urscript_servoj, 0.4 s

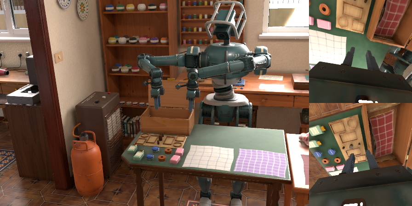R joints 96 84 -97 116 -88 91 -55, 358 -392 990, -5 1 -100, -100 5 5, 35. L joints 101 -17 -103 70 -71 75 -9, 370 -186 990, -6 -7 -100, -100 5 6, 35. Torso joints 425. Base. Camera 2284 68 1740, -91 -23 -35, -22 97 -5
servoj([1.6769, 1.4652, -1.6897, 2.0226, -1.5344, 1.5888, -0.9640]) # right
rq_move(173) # right
servoj([1.7565, -0.2940, -1.7906, 1.2300, -1.2356, 1.3155, -0.1554]) # left
rq_move(174) # left
set_torso([0.425])
set_base([0.000, 0.000, 0.0000])

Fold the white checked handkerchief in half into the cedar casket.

set_base([0.008, 0.007, 0.0000])
